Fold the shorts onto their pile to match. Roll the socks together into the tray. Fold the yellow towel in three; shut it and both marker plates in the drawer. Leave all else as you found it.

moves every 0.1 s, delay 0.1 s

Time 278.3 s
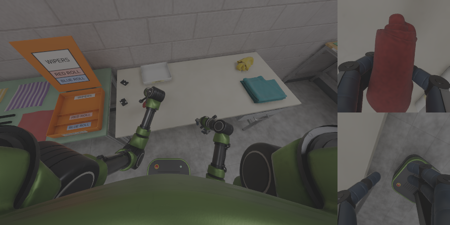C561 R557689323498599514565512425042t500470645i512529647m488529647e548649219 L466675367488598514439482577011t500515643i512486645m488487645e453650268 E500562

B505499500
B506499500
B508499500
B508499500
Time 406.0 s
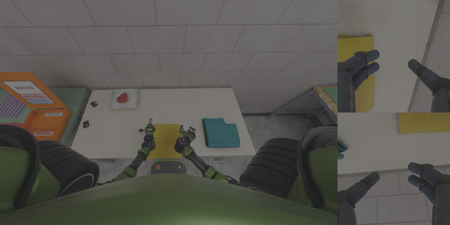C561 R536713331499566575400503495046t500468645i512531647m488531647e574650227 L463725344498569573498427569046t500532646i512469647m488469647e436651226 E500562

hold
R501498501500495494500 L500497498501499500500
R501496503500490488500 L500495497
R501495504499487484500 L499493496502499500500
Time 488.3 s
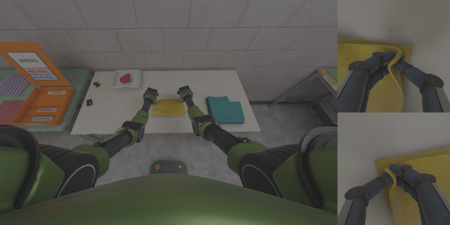C561 R529720401501600501501501400000t500493645i512502647m488505647e544633303 L467720395500600500494500600000t500509645i512493648m488495647e454638296 E500562

hold
hold
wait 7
R500499500 L500499500
R500499502t500526484i500480488m500480488 L500499501t500473484i500523487m500521488
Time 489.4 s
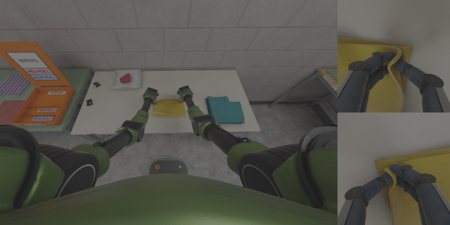C561 R529720401501600501501501400000t500493645i512502647m488505647e544633303 L467720396500600500494500600000t500509645i512493648m488495647e454638296 E500562

R500499503t500509494i500497495m500495495 L500499503t500489493i500507494m500506495
R500499504t500492500i500513499m500510499 L499499505t500507499i500492498m500491499
R500498505t500487501i500516500m500513500 L500499506t500512501i500488499m500487500
R500498505t500484502i500517501m500513501 L500499506t500513502i500487501m500487501
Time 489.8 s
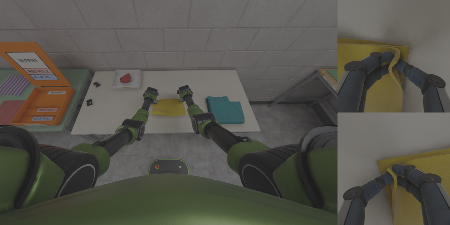C561 R529720403501600501501501400008t500487644i512511645m488513646e544631306 L467720397500600500494500600009t500514644i512488646m488488646e454636299 E500562

R501499505t500491501i500509501m500507501 L500499505t500508502i500492501m500492501
R501498505t500498500i500503500m500502500 L500498505t500502500i500498500m500498500
R500499504t500501500i500499500 L500498505
R500498504 L500499504t500499500
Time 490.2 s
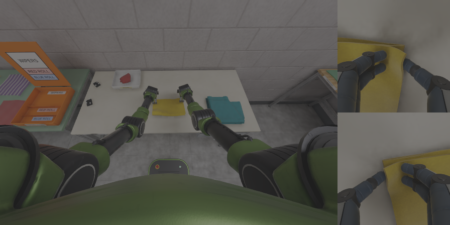C561 R529720405501600501501501400023t500479645i512520646m488519646e543628310 L467720400500600500494500600023t500521645i512481646m488481647e455634302 E500562

R500498502
hold
L500498499
hold
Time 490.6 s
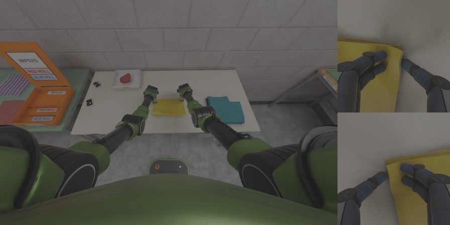C561 R529720406501600501501501400022t500480645i512519646m488519646e543626311 L467720401500600500494500600023t500520646i512481646m488481647e455633303 E500562

hold
hold
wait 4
R500493499502500500500 L500495499503500500500
R500488499504500501500 L500490500505500500500
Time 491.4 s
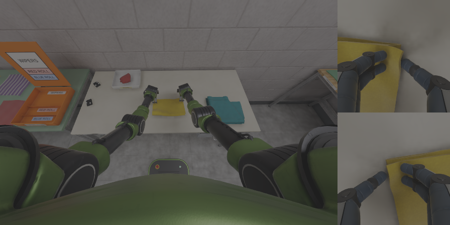C561 R529720406501600501501501400022t500480645i512519646m488519646e543627311 L467720401500600501494499600023t500520646i512481646m488481647e455634302 E500562

R500484499506501501500 L500486500508501500500
R501483497508501500500 L500483499509501500500
R501483496511500500500 L500483496511500501500
R500483493513500500500 L500483495513500501500
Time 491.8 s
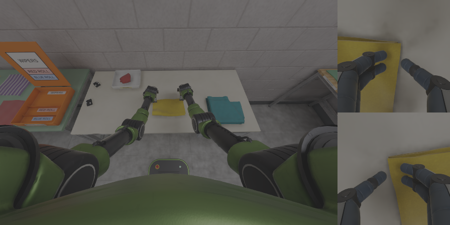C561 R529715407500600509500509400022t500480645i512519646m488519646e545635301 L467715401500600509495491599023t500520646i512481646m488481647e454639294 E500562

R500483491515500500500 L500484493515500501500
R500484488515500500500 L500484491515501500500
R500486485514500500500 L500485488515501500500
R500487483514500500500 L500486487514501500500
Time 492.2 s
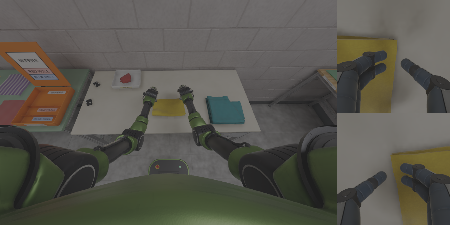C561 R529709404500596526500526404022t500480645i512519646m488519646e547644287 L467710399499596527496473596023t500520646i512481646m488481647e452646282 E500562

R500488482513500500500 L499489487513501501500
R500490483511500500500 L500490488511500501500
R500493489507500500500 L500494491507500500500
hold
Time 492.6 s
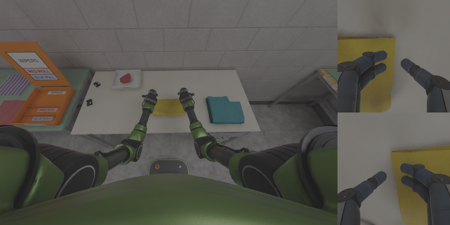C561 R529705399500592540500540408022t500480645i512519646m488519646e549648276 L467706396499591541496459591023t500520646i512481646m488481647e451649272 E500562

hold
hold
R500500499
hold
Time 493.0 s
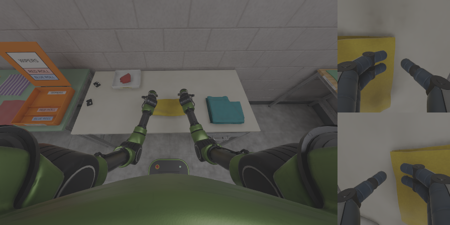C561 R529705398500591542500542409022t500480645i512519646m488519646e549649276 L467705395499591542496458591023t500520646i512481646m488481647e451650272 E500562

hold
hold
hold
L500499499
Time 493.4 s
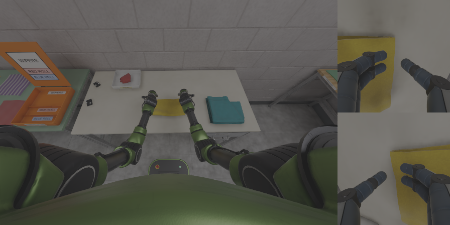C561 R529705398500591542500542409022t500480645i512519646m488519646e549649276 L467705395499591542496458591023t500520646i512481646m488481647e451650272 E500562

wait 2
R500501495502501500500 L502501496502500501500
R499504492504501500500 L503503493504500501500
R499506489505501500500 L504505491505499501500
R498506489506501500500 L504506491506499500500
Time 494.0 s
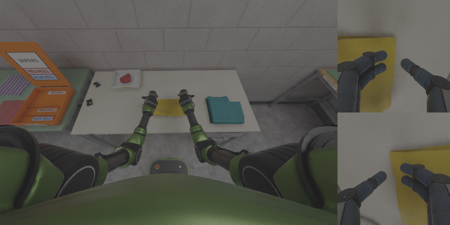C561 R529706397500590544499544410022t500480645i512519646m488519646e549649273 L468706394498589545497455589023t500520646i512481646m488481647e451650269 E500562

R498508488506502500500 L505508491506499500500
R497509488507502500500 L505509491506500500500
R497510487507502499500 L505510491506500500500
R497511487507502499500 L505511490507499501500
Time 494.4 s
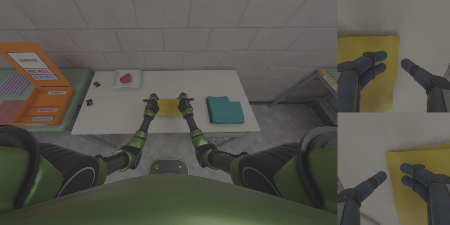C561 R528709393501586551498551414022t500480645i512519646m488519646e550651268 L469709392497586551496449586023t500520646i512481646m488481647e450651265 E500562

R497511488507502500500 L505511490507499501500
R496512488508501500500 L505511491508499501500
R496512489508501500500 L504512491508500500500
R496512490508500500500 L504512492508500500500
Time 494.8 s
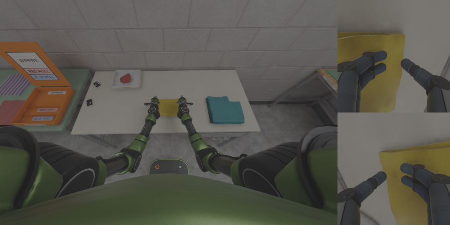C561 R527714389503580559496559420022t500480645i512519646m488519646e550652264 L471714388496580559496441580023t500520646i512481646m488481647e450652263 E500562

R496512491508500500500 L504511493508500500500
R497511493507500499500 L504510494507500500500
R498510496506500500500 L503510496505500500500
R499509498 L501509498503500500500
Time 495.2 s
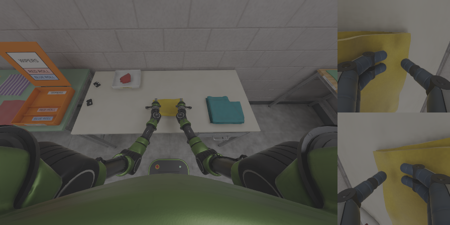C561 R526718387504576565496565424022t500480645i512519646m488519646e550652263 L472718387496576565496435576023t500520646i512481646m488481647e450652262 E500562

R499506499 L501506499502501500500
hold
hold
hold
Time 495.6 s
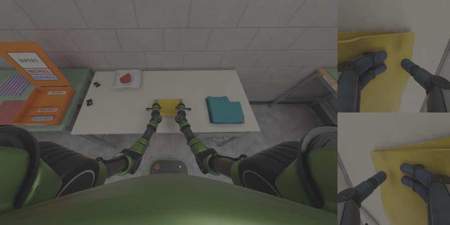C561 R526720387503574567496567426022t500480645i512518646m488519646e550652263 L473720386496574567497433574022t500520646i512481646m488481646e451652262 E500562

Ri500501501
Li500500501
hold
Rm500501501 L500500500i500499501
Lm500499501
L500500501
Li500499500
Lm500499500
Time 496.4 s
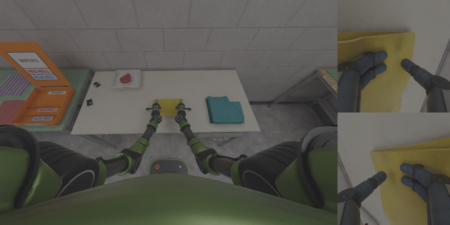C561 R526720387503574567496567426022t500480645i512519647m488519647e550652264 L473720387496574567496433574022t500520646i512481647m488481647e451652263 E500562

Ri500502500
hold
R500500497 L500500496i500499500
R500500492 L500500491
R500501487 L500501487
R500500484i500502501 L500500484
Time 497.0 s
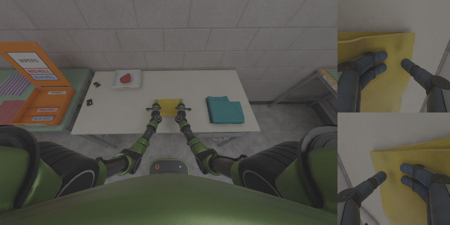C561 R526720385503574567496567426022t500480645i512519646m488518647e550652261 L473720385496574567496433574022t500520646i512482647m488482647e450652261 E500562

R500500483 L500500483m500498500
R500500482m500502500 L500500482i500498500
R500500482 L500501482
R500500481 L500500482
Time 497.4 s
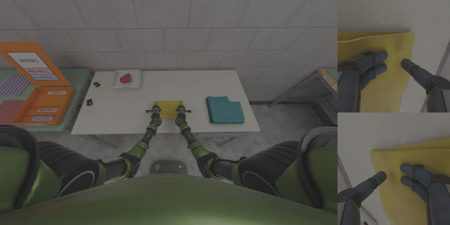C561 R526720380503574567496567426022t500480645i512519647m488518647e552653256 L473720380496574567496433574021t500520646i512482646m488482646e449653256 E500562

R500500481 L500500481m500497501
R500501480 L500500480i500497501
R500500479 L500500479
R500500478m500503500 L500500478m500497501
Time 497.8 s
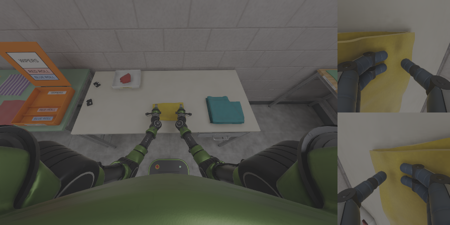C561 R526720373503574567496567426022t500480645i512518647m488518646e554653250 L473720373496574567496433574022t500520646i512482646m488482646e447653250 E500562

R500500477i500503500 L500500477
R501500477 L500500477
R501501477m500503501 L500501476
R500500477i500503501 L500500476
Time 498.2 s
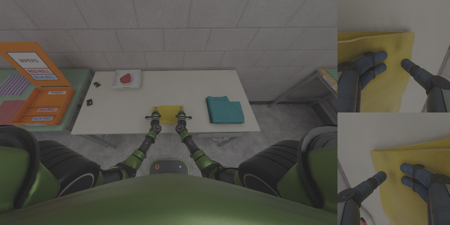C561 R526720366503574567496567426022t500480645i512519646m488519646e557653244 L473720366496574567496433574022t500520646i512481646m488481647e444653243 E500562

R500501476 L500501476i500497501
R500500476m500502501 L500500476
R500501476 L500501477
R501501477 L500501477
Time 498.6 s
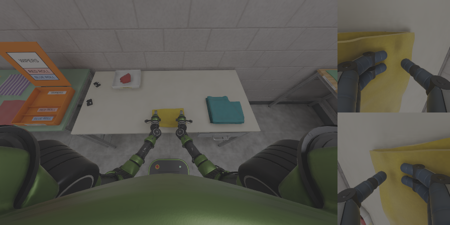C561 R526720357503574567496567426022t500480645i512519647m488519647e561653238 L473720357496574567496433574022t500520646i512481647m488481647e440653237 E500562

R500500477i500502501 L499501477
R500500478 L500500477
R500500479 L500500478
R501501479 L500500480
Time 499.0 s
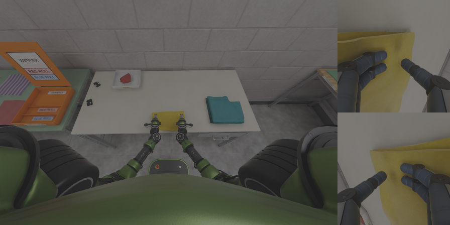C561 R526720350503574567496567426022t500480645i512519647m488519647e564652233 L473720350496574567496433574022t500520646i512481647m488481647e437652232 E500562

R501501480 L500501480
R500501481 L500501481
R500500482m500502501 L500501482
R500501482 L499501482
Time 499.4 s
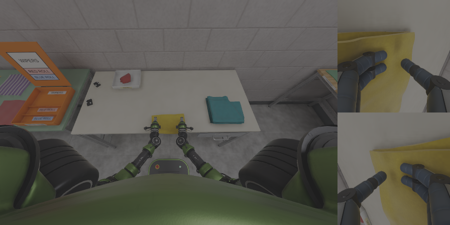C561 R526720344503574567496567426022t500480645i512519647m488519647e568651230 L473720344496574567496433574022t500520646i512481647m488481647e433651229 E500562

R501501483 L500501483
R500501484 L500501483
R501501486 L500500487i500498500m500497500
Ri500503500 L500500492
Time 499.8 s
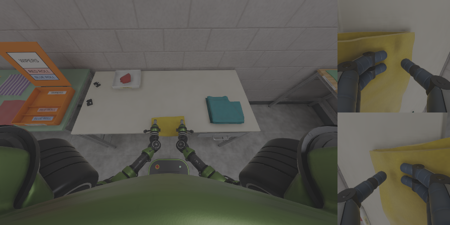C561 R526720338503574567496567426022t500480645i512519647m488519647e572650228 L473720338496574567496433574022t500520646i512481647m488481647e430650226 E500562

hold
Lm500497501
hold
hold
R500493499m500503500 L500493499
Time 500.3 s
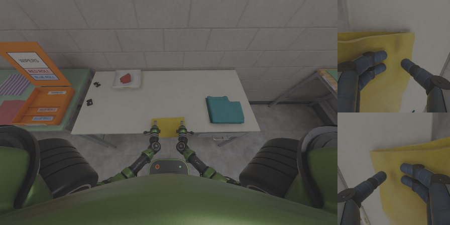C561 R526720337503574567496567426022t500480645i512519646m488519647e572650228 L473720337496574567496433574023t500520646i512481646m488480647e429650226 E500562

R500485499501500499500 L500486499
R499478500503499499500 L500478500503500500500m500498501
R499474501505498499500i500499500m500499499 L501474501505501500500i500501500m500501500
R500473502507497500500m500498500 L502473502507502500500
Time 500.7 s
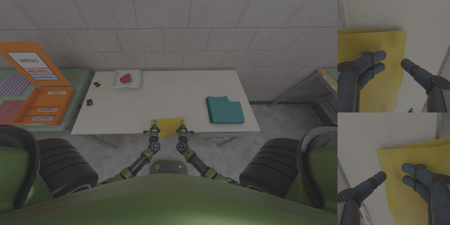C561 R526713337503572569497569428024t500480645i512521647m488521647e574649226 L473713337496572569497431572024t500520646i512479647m488478647e427649224 E500562

R501473503508497500500i500498500m500498500 L503473503508503500500m500502499
R501475505508497500500 L503475505508503500500
R500478505507497500500 L503478505507502500500
R500486503505498499500 L502486504505501500500m500501500
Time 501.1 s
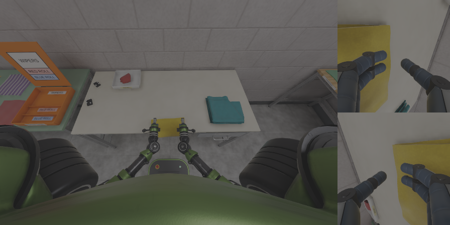C561 R526704338500566575500575434022t500480645i512519647m488519647e575648223 L474704339499566575499425566023t500520646i512481647m488480646e426648222 E500562

hold
hold
R500500500
hold
hold
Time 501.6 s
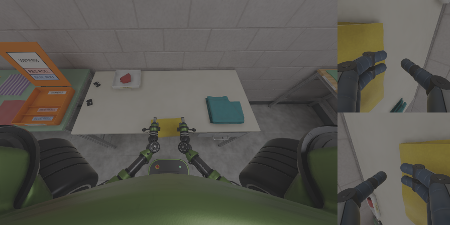C561 R526703339500564577501577436022t500480645i512519647m488519647e576648222 L475703339499564577499423564023t500520646i512481647m488481647e426648222 E500562

hold
R500500500
R500501501
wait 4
B493499500
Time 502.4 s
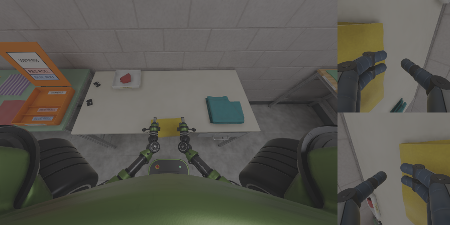C561 R526703339500564577501577436022t500480645i512519647m488519647e575648223 L475703339499564577499423564023t500520646i512481647m488481647e426648222 E500562

B481498500
B467497500
R500497494 B455496499
B446494499
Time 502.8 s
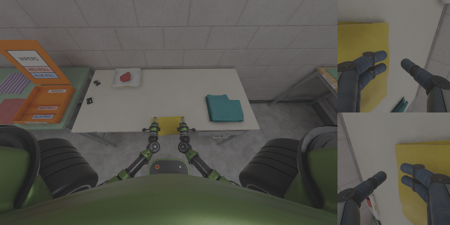C562 R526703337500565576501576435022t500480645i512519647m488519647e576648216 L475703337499565576499424565022t500520646i512481647m488481647e426648216 E500562

L501498496 B440494499
B439494500
B441494500
B447494500
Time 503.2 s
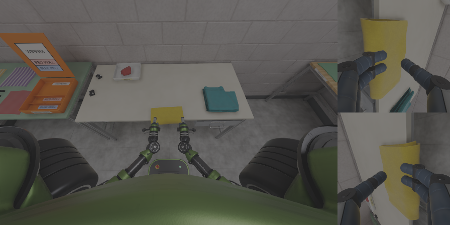C561 R526703340500564577501577436022t500480645i512519647m488519647e575648221 L475703339499564577499423564022t500520646i512481647m488481647e426648220 E500562

B455496499
B466497499
B480498500
hold
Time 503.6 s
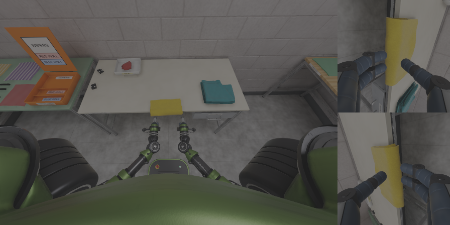C561 R526703340500564577501577436022t500480645i512519647m488519647e575648224 L475702340499564577499423564022t500520646i512481647m488481647e426648224 E500562

hold
hold
hold
hold
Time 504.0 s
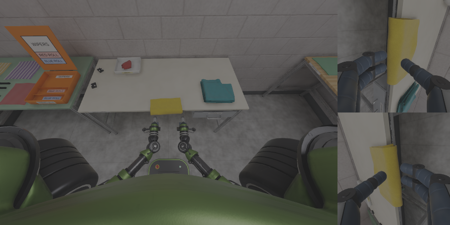C561 R526703339500564576501576436022t500480645i512519647m488519647e575648221 L475703338499564576499424564022t500520646i512481647m488481647e426648221 E500562

hold
hold
hold
hold
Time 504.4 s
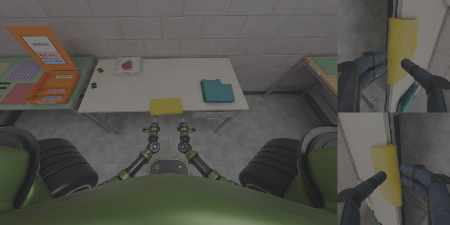C561 R526703340500564577501577436022t500480645i512519647m488519647e575648223 L475703339499564577499423564022t500520646i512481647m488481647e426648223 E500562

hold
R500502500 L500502500
R500507499e500507500 L500507499e500507500
R500514499e500515500 L500514499e500515500
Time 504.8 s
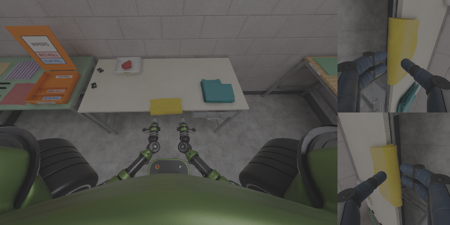C561 R526704339500564577501577436022t500480645i512519647m488519647e575648223 L475703339499564577499423564022t500520646i512481647m488481647e426648222 E500562

R500522499e500522500 L500522499e500522500
R500528499e499525501 L500528499e501525501
R500530500e499526501 L500530500e501526501
R500528500e499526501 L500528500e501526501
